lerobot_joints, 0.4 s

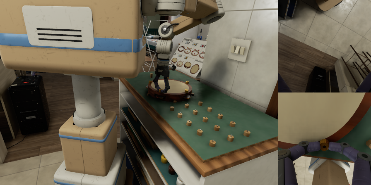R joints 89 41 -120 120 -63 -16 -53, 287 -277 937, 0 0 -100, -79 -62 0, 11, tips 0 -15 129, 0 13 130. L joints 99 55 -115 134 -73 -9 137, 266 321 1004, 0 0 -100, -87 49 0, 126, tips 0 101 126, 0 -101 129. Torso joints 641. Base. Camera -556 -279 1290, 91 13 -40, 15 -99 3
{"right_j1.pos": 89.2, "right_j2.pos": 41.0, "right_j3.pos": -120.5, "right_j4.pos": 120.3, "right_j5.pos": -62.6, "right_j6.pos": -15.8, "right_j7.pos": -52.6, "right_grip.pos": 9, "right_thumb_x.pos": 0.0, "right_thumb_y.pos": -14.5, "right_thumb_z.pos": 129.1, "right_index_x.pos": 0.0, "right_index_y.pos": 13.2, "right_index_z.pos": 130.1, "left_j1.pos": 98.7, "left_j2.pos": 55.0, "left_j3.pos": -114.9, "left_j4.pos": 133.7, "left_j5.pos": -73.3, "left_j6.pos": -8.8, "left_j7.pos": 137.0, "left_grip.pos": 100, "left_thumb_x.pos": 0.0, "left_thumb_y.pos": 101.2, "left_thumb_z.pos": 126.4, "left_index_x.pos": 0.0, "left_index_y.pos": -101.1, "left_index_z.pos": 129.4, "t1.pos": 640.9, "forward.pos": 0.0, "left.pos": 0.0, "turn_left.pos": 0.0}

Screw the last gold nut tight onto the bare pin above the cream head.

{"right_j1.pos": 85.5, "right_j2.pos": 42.6, "right_j3.pos": -115.1, "right_j4.pos": 120.1, "right_j5.pos": -66.5, "right_j6.pos": -16.8, "right_j7.pos": -1.3, "right_grip.pos": 0, "right_thumb_x.pos": 0.0, "right_thumb_y.pos": 2.1, "right_thumb_z.pos": 117.6, "right_index_x.pos": 0.0, "right_index_y.pos": -12.8, "right_index_z.pos": 111.3, "left_j1.pos": 98.7, "left_j2.pos": 55.0, "left_j3.pos": -114.9, "left_j4.pos": 133.8, "left_j5.pos": -73.3, "left_j6.pos": -8.8, "left_j7.pos": 137.0, "left_grip.pos": 100, "left_thumb_x.pos": 0.0, "left_thumb_y.pos": 101.6, "left_thumb_z.pos": 126.0, "left_index_x.pos": 0.0, "left_index_y.pos": -101.5, "left_index_z.pos": 128.7, "t1.pos": 640.9, "forward.pos": 0.0, "left.pos": 0.0, "turn_left.pos": 0.0}
